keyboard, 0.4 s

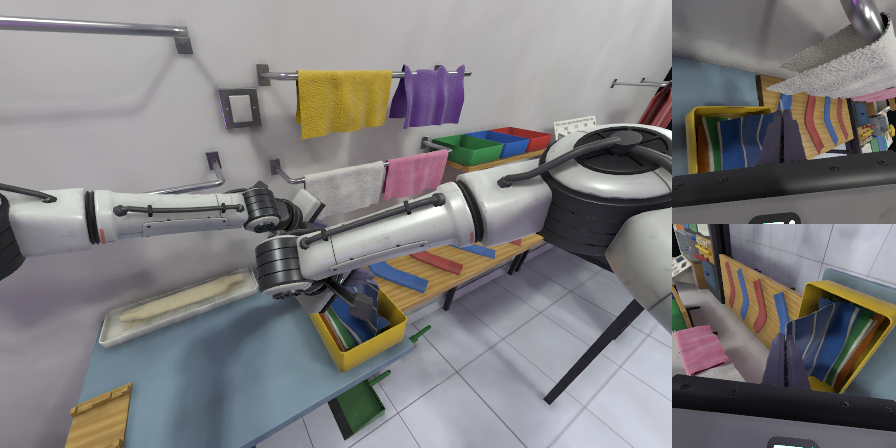R 61 364 380, 47 64 60, -59 74 -32, 2. L -28 362 552, 39 61 69, 59 -74 31, 2. Base. Head 0 32. Camera 575, 0 53 85, 100 0 0

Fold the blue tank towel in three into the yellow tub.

R> a1 r1 x2 L> a1 r1 x2
